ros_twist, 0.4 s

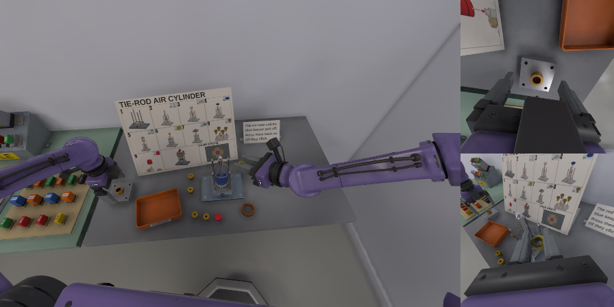R 485 7 182, 50 74 -46, 83 -56 0, 26. L 418 452 60, 0 0 -100, -98 -19 0, 94. Base. Head 6 51. Camera 125 8 680, 62 6 -78, 10 -99 0

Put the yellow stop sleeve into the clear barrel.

right_twist: {linear: {x: 0.006, y: 0.119, z: 0.129}, angular: {x: 0.00, y: 0.00, z: 0.00}}
right_gripper: {position: 0.000}
left_twist: {linear: {x: 0.000, y: 0.000, z: 0.000}, angular: {x: 0.00, y: 0.00, z: 0.00}}
left_gripper: {position: 0.094}
cmd_vel: {linear: {x: 0.000, y: 0.000}, angular: {z: 0.000}}
head: {pan: 0.00, tilt: 0.00}
